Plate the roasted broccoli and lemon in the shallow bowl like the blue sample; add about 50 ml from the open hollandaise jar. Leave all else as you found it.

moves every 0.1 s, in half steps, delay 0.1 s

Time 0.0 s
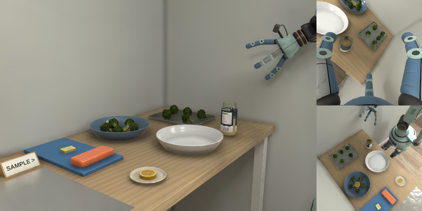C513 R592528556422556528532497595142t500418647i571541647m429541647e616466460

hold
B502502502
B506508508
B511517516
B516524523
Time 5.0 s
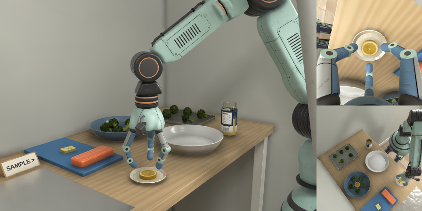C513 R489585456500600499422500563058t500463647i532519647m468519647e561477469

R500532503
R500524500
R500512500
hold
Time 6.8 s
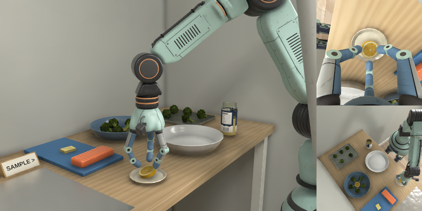C513 R489579458499600500423499564036t500474646i522513645m477514646e566474470

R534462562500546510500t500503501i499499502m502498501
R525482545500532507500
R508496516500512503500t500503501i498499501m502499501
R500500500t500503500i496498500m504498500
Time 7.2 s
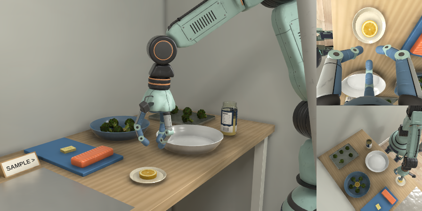C513 R495572467493600501442495581032t500477647i521512647m478512646e576470472

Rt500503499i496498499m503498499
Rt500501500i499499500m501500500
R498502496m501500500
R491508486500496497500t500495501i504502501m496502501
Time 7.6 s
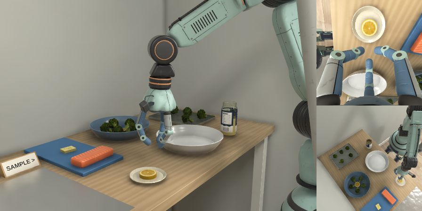C513 R495572467493600501442495581026t500480646i518511646m481511646e575470472

R486516475499492494500t500488501i510506501m491505501
R482522470500490493500t500485500i512507500m488507500
R481524469500488493500
R484530471499490494500
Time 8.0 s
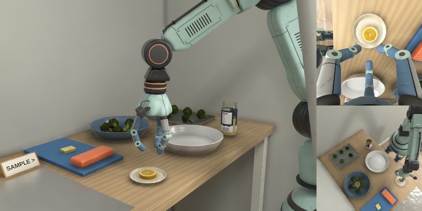C513 R492576462497600501437498578049t500467647i528516647m472516647e568473470

R488536479498492496500
R492540487i501501500
R496542492
R500538497500500500500
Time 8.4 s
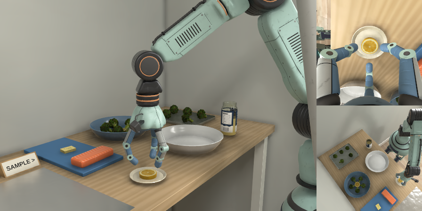C513 R489584458500600500433500574056t500464647i531518647m469518646e561477469

R500530500
R502522501
R502514501
R500508500
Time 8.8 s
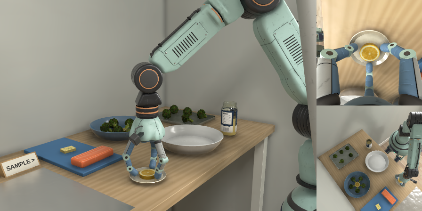C513 R489590457500600500433500574056t500464647i531518647m469518646e558478469

Rm499500500
R500502500i501500500
hold
Rt500509500i493496500m506496501
Rt500512500i490494501m509495501
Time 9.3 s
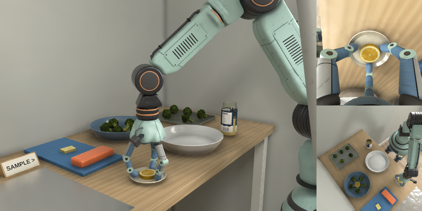C513 R489590458500600500433500574049t500468647i528516647m471517647e558478469

Rt500512500i490494500m510494500
Rt500501500i496498500
Rt500503498i495497498m505498498
hold
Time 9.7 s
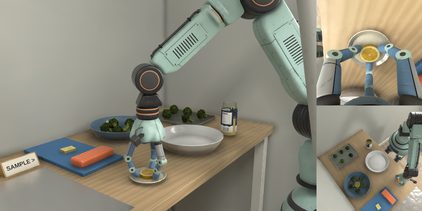C513 R489590457500600500433500574044t500471647i526515648m473515647e559478469

hold
Ri496498498
hold
hold
R500484500
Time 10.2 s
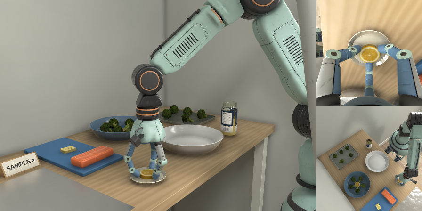C513 R489590457500600500433500574043t500472647i526515647m473515647e558478469

R500464500
R500442503500502500500
R507430510500506503500
R522436538500524507500
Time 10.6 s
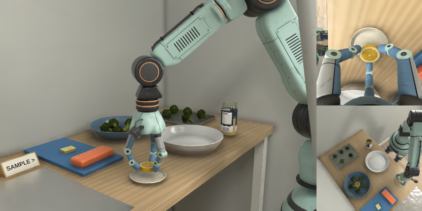C513 R490579458499600500435499576043t500472647i526515647m473516647e565475470

R538454564501544513500
R546470580499554514500
R548480584499556514500
R550488588497558510500
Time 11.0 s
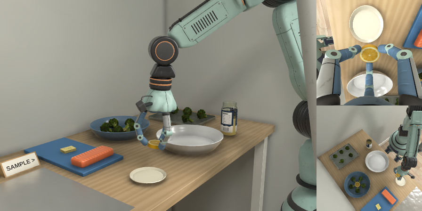C513 R498572472490599501462495592043t500472647i526515647m473516647e582468473

R551494591495560506500
R549500589494560501500
R547506588492560497500
R547508588493558493500i496497499m503497499
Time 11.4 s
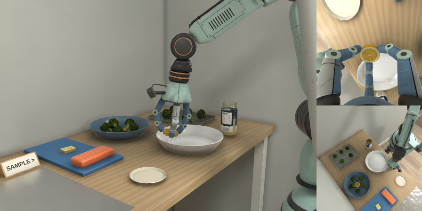C513 R509571491487599503507498600043t500472647i526515647m473516647e591466474

R547510585493556490500
R543514580494554488500
R539514572495548487500
R531512559497538488500
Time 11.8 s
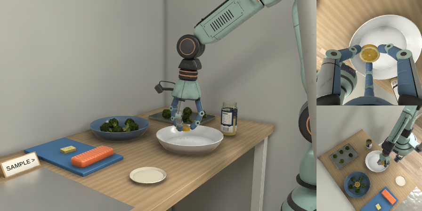C513 R521574511495600500551503586043t500471647i526515647m473515647e589467475

R522510545498530489500
R511506525500516493500
hold
hold
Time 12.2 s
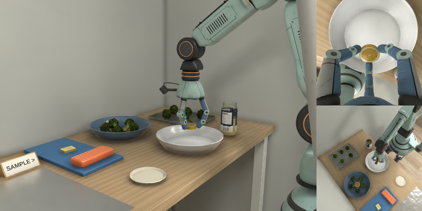C513 R524575517500600499563501578043t500471647i526515647m473515647e586468477

hold
R501524506
R501548508503500500500
R501556508
